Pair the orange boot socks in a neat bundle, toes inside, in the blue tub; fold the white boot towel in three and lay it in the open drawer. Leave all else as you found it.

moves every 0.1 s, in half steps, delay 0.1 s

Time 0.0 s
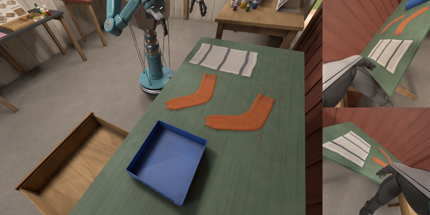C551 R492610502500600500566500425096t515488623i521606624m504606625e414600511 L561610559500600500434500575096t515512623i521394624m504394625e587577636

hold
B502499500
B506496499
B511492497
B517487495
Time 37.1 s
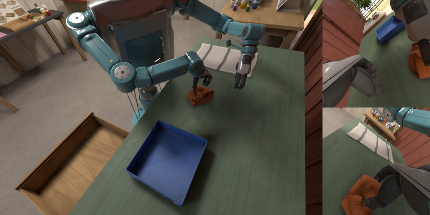C551 R543642397491599494580510559063t515508624i521585626m504586626e459589361 L584631385500600500525500597032t515477624i521430625m504430625e584600477

R502530501492500510500
R480526486 L500500498
R465514476498500500500
R457504467e459498459
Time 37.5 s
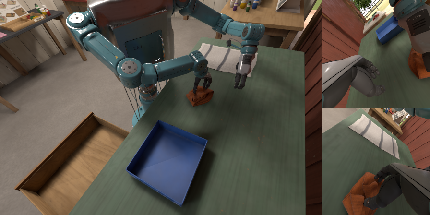C551 R542647396484598489579519558063t515508624i521585626m504586626e465588365 L584631385500600500525500597032t515477624i521430625m504430625e584600477

R450500463
R447498460502500500500
R445500460503498497500
R443504461505498495500
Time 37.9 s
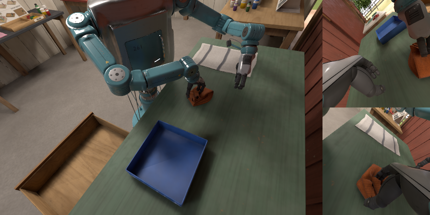C551 R531647388485598489579518558063t515508624i521586626m504586626e455588356 L584631385500600500525500597032t515477624i521430625m504430625e584600477

R445504462508500492500
R457492469511500487500
R472480478514500482500
R497476495519500477500
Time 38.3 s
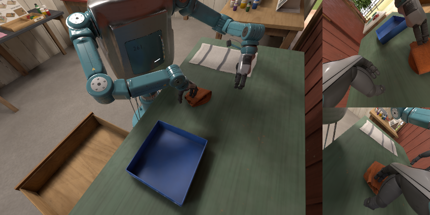C551 R521646381494600495580508560063t515508624i521586626m504586626e440591349 L584631385500600500525500597032t515477624i521430625m504430625e584600477

R522476507520500472500
R539478515522500472500
R546484520522500472500e501526514
R540490519517500477500
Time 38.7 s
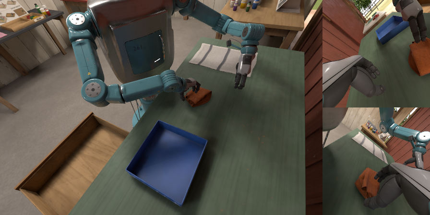C551 R527642383513599510579483559063t515508624i521586626m504586626e433596349 L584631385500600500525500597032t515477624i521430625m504430625e584600477

R528494514512500483500
R514496507
R505500503503502497500
hold
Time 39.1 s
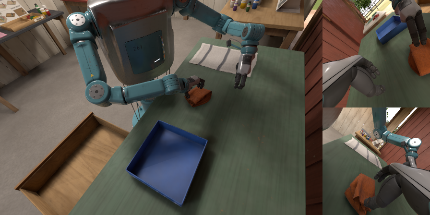C551 R533640386524596518577471557063t515508624i521586626m504586626e434600352 L584631385500600500525500597032t515477624i521430625m504430625e584600477

R500500500
R498504499
R491532496
R485558491498498500500
R488558493
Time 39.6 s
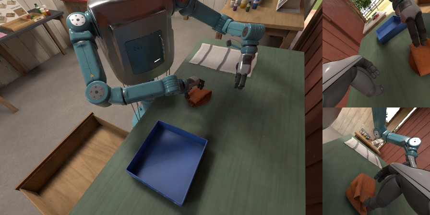C551 R532643386524595518577470557063t515508624i521586626m504586626e433601352 L584631385500600500525500597032t515477624i521430625m504430625e584600477

R495540497
R498512499
hold
R500498498
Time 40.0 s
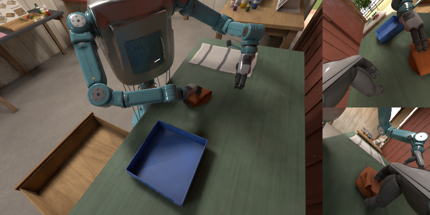C551 R530651385523596518576471557063t515508624i521586626m504586626e432605355 L584631385500600500525500597032t515477624i521430625m504430625e584600477

R500504502t500503500i500499500m500497500
Rt500506500i500497500m500495500
R502500501m500495500
R505500503t500505500i500497500m500495500
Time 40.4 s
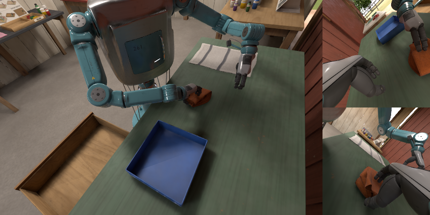C551 R530651385523596517576471557060t515510624i521585626m504584626e432605355 L584631385500600500525500597032t515477624i521430625m504430625e584600477

Rt500504500i500496500m500495500
R503500503t500504500i500496500m500495500
R502500501t500504500i500496500m500494500
R502500501t500504500i500494500m500494500
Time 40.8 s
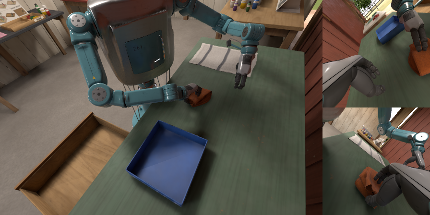C551 R531651385523596517577471557049t515515624i521580626m504578626e432605355 L584631385500600500525500597032t515477624i521430625m504430625e584600477

R504500501t500504500m500494500
R505500503t500504500i500494500m500494500
Rt500504500i500493500m500494500
R502500501t500504500i500493500m500494500
